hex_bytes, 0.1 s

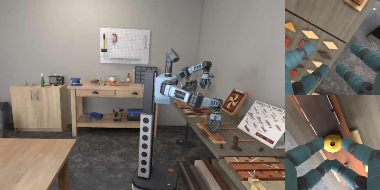R 605 587 1511, 0 100 0, 93 0 -37, 18, tips 19 -17 130, 19 17 131, -19 3 130, -19 -6 130. L 627 313 1924, 0 100 -1, -84 0 -55, 48, tips 19 32 131, 19 -32 131, -19 -13 131, -19 12 131. Base. Camera 660, 1 21 98, 100 -4 0

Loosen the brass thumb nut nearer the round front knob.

80580C800801803749F90800800800800800800800800800800800800800800800800800800919800800800800800800800800800800800800800800800
